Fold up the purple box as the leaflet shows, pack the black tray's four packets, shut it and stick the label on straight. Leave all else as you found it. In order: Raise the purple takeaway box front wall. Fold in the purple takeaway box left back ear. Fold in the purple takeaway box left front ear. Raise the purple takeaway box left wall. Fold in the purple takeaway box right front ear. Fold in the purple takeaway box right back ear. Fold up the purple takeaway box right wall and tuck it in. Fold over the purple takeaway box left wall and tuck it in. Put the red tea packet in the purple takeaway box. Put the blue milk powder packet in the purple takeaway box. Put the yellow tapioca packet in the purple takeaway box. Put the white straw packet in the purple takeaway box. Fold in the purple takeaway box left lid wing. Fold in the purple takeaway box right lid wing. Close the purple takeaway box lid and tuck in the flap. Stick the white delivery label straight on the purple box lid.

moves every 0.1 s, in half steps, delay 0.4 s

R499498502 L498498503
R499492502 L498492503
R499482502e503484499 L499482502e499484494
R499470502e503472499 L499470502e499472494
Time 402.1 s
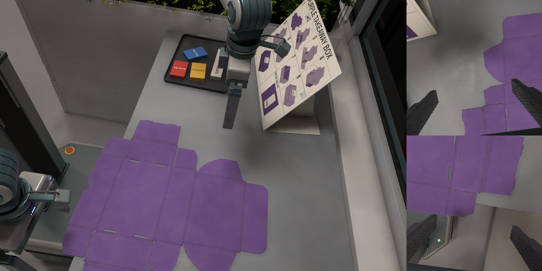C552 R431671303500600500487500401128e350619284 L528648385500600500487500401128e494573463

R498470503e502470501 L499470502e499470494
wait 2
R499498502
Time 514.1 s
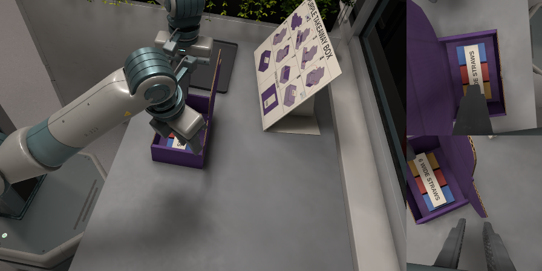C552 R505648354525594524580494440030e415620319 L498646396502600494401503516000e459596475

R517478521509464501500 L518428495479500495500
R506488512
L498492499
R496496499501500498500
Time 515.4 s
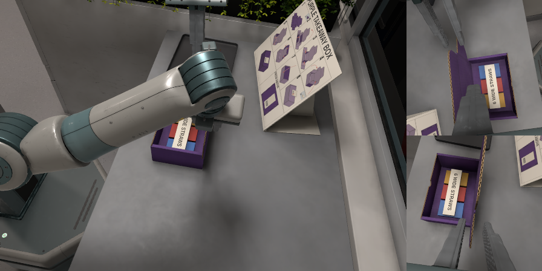C552 R513641362507590543599500484030e428608318 L505620394506595468402511514000e462590483

R502554526 L525490495500502500500
R500570534 L536488493
R504566532 L539488493
R503564531 L539492493
R501560530 L537494492
R499540519 L538498495
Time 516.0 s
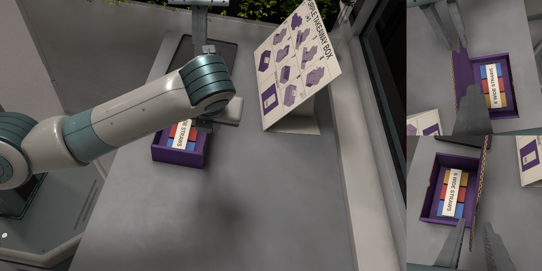C552 R513648366507590543599500484030e427610321 L509619394505595468402510515000e463588481

R499516509498502499470 L538498495
L538500495
R497498501500500500500 L536504493
L523530494
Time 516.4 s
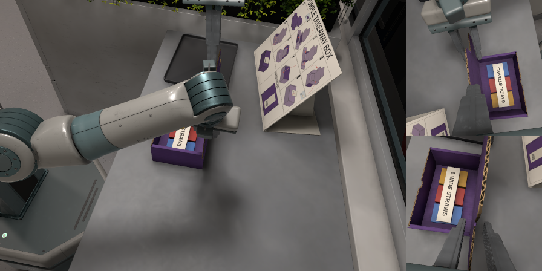C552 R514660371507590543599500484030e426612325 L517618392505595468402510515000e466584478

L501556498
L464562499500500500500
L434548500
L418546499
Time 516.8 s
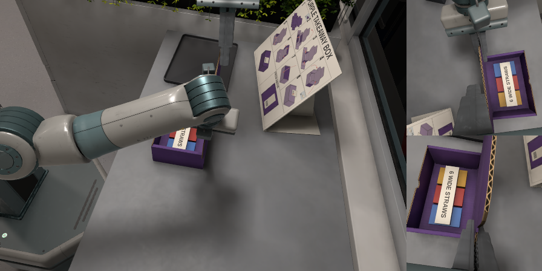C552 R514660371507590543599500483002e426612325 L524620391505595468402510515000e467583474

L418556499
L426578498
L445590498
L481594499
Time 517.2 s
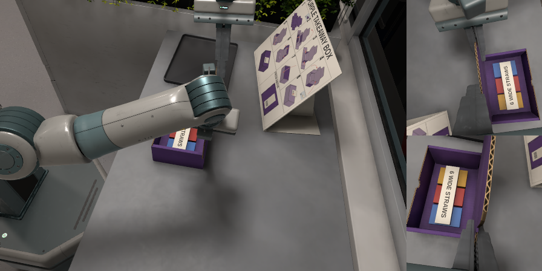C552 R514660371507590543599500484002e426613325 L517629391505595468402511515000e462590478

L507588500
L513566502
hold
L503510502
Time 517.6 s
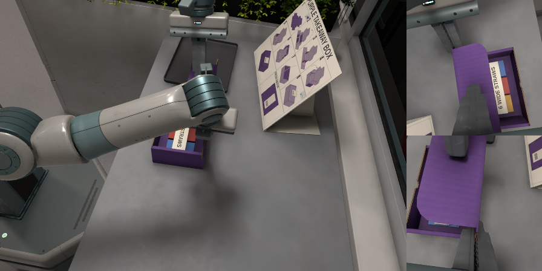C552 R514660371508590543599499485002e426613325 L506643392506594468402512515000e456599482

hold
hold
L464492531
L432482563500500500526
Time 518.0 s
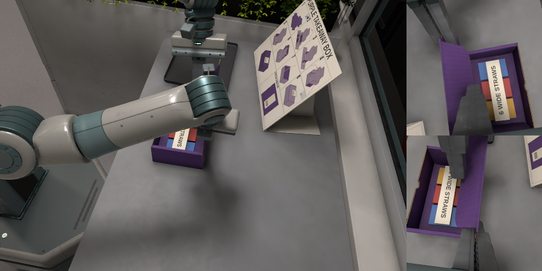C552 R514660371507590543599500484002e427612325 L508652392505595468402510515000e454602481

L424478596
L444476612
L475480624
L503482629
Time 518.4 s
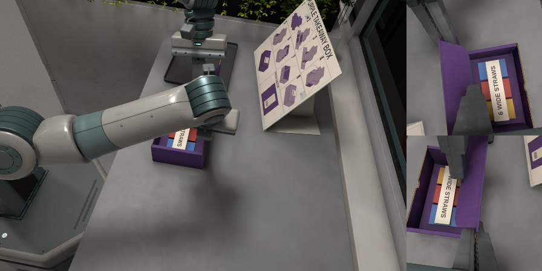C552 R514660371507590543599500483002e427612325 L503651396505595468402510515015e452603487

L518486632
R498498499500500500524 L528486624499500502500
L558488589490500508500
R498498496 L591488548479502512500
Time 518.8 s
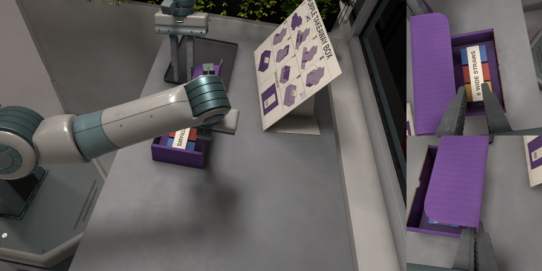C552 R514660372507590543599500483002e426612325 L497648415505594468402511515026e445601507

R495496482503500499500 L611490519473504518500
R494496467506500499500 L613494505473504518500
R491494457508500498500 L583516489479502512500
R489492456509500497500 L542542471488502506500
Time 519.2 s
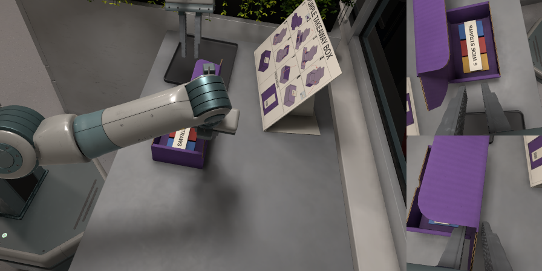C552 R514660372507590543599500483026e426612325 L505646435502593464401508515026e443595516

R487490455509500497500 L508564460
R489490456508500498500 L493572454
R491494467507500500500 L492554465
L495528479
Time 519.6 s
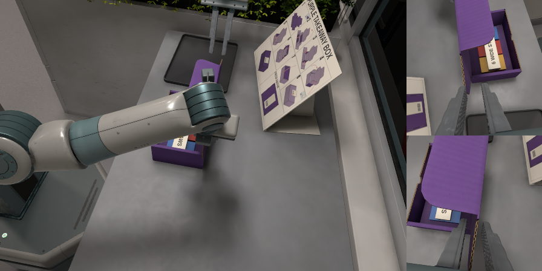C552 R513659366508588546599500483026e424613320 L524647435492586450401500516026e452593504

hold
R498498499
hold
L497498501
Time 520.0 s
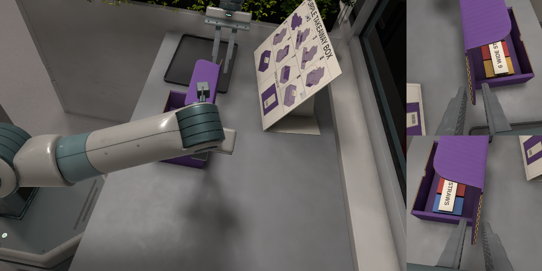C552 R512658359508586551599500483026e422614316 L523658428491586449401500517026e452597498

hold
hold
R499498502 L499498502
R499498504500500500474 L499496504500498500474
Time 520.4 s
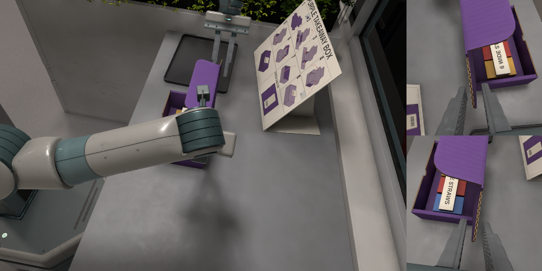C552 R512658359508586551599500483026e422614316 L524659428491586449401500517026e452598498

hold
hold
L497498498
R496498499500508500500 L494498498500494500500
R489498502500528500500 L490498498500474500500
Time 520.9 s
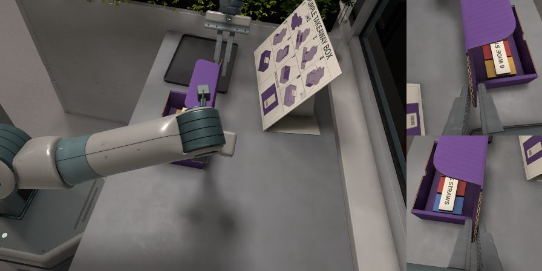C552 R512658360508586551599500483002e422614316 L524659429492586449401500516002e451598498

R483498503500546500500e449548514 L482498497498456499500
R478498507501556498500 L477498498498444499500
R479498510500558500500 L475498497500442500500
R480498511500558500500 L477498494500440500500
R483498510500560500500 L481498492500440500500
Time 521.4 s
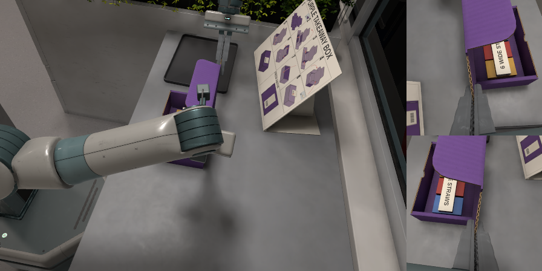C552 R511658360515586549595500469002e417618317 L523659428499586449400500502002e447600503

R484498513500560500500 L481500489500442500500
R485498514500560500500 L481498489500442500500
R487498515500558500500e464528570 L482498487499442502500
R487498515500558500500 L483498486500442500500
